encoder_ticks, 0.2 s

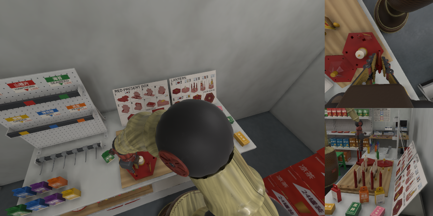R joints -46 1 36 111 0 31 154, 328 310 153, 0 0 -100, -95 32 0, 15. Torso joints 256. Camera 53 187 945, 66 -7 -75, -11 -99 0
1525,2062,2460,3310,2051,2406,3803,15,256

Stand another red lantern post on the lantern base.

1525,2065,2464,3310,2051,2398,3802,7,256
